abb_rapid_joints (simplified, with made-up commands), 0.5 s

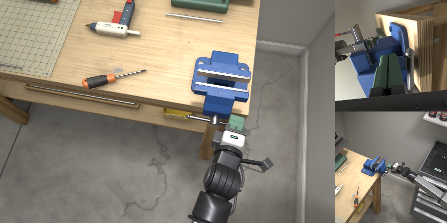R joints 56 96 209 239 8 -22 -100, 596 -956 68, 58 -77 -27, -19 20 -96, 0. Camera 473 -676 790, 32 -18 -93, -55 -83 -3
MoveAbsJ [56.0,95.8,208.9,238.9,8.3,-21.8,-100.4], v10, fine, tool0;
g_MoveTo 0.0;

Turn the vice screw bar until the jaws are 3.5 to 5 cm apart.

MoveAbsJ [56.5,92.9,207.4,236.9,10.6,-19.4,-103.0], v100, fine, tool0;
g_MoveTo 5.0;
